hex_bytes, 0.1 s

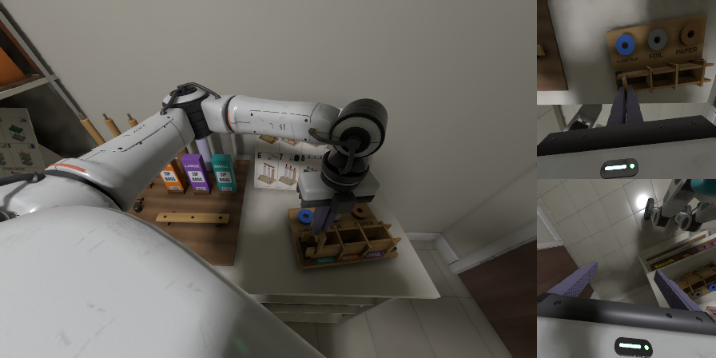R 474 212 -75, 0 100 0, -83 0 56, 128. L 120 380 216, 0 100 0, 99 0 11, 5. Base. Head 34 45. Camera 523, 0 71 71, 100 0 0

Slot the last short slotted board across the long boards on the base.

8008008008008008000007FF80280F800800800FFF800800800800800
